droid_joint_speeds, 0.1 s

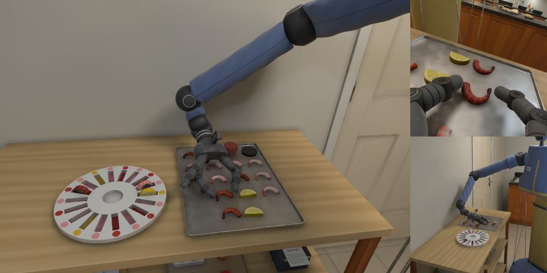R joints 65 41 -103 74 -79 56 56, 561 -217 37, -67 65 -36, 64 75 17, 94, tips 0 -35 175, 15 126 155, -15 37 178. Torso joints 934. Base. Camera 343 381 567, 37 -79 -49, -89 -45 3

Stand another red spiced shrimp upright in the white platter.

[0.10, -0.04, -0.24, 0.00, 0.21, 0.12, 0.08, 0.38, 0.000, 0.000, 0.000, 0.000, 0.000, 0.000, 0.000, 0.000, 0.000, -0.003, 0.000, 0.000, 0.00]
